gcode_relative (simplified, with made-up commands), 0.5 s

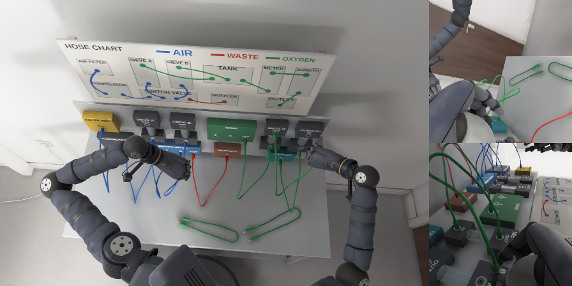R 679 -167 396, 70 34 -62, -44 90 0, 1, tips 15 35 124, 16 57 125, 7 45 63, -10 43 56, -22 42 51. L 403 223 371, 41 -8 -91, 18 98 -1, 19, tips 15 -23 124, 15 -71 126, 6 -43 74, -10 -40 66, -22 -39 59. Base. Camera 116 -62 1442, 37 20 -91, 46 -89 -1

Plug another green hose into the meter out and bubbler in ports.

T1 G91 G1 X21.4 Y14.8 Z-32.2 A-0.1 B0.3 C-0.8 S0.3
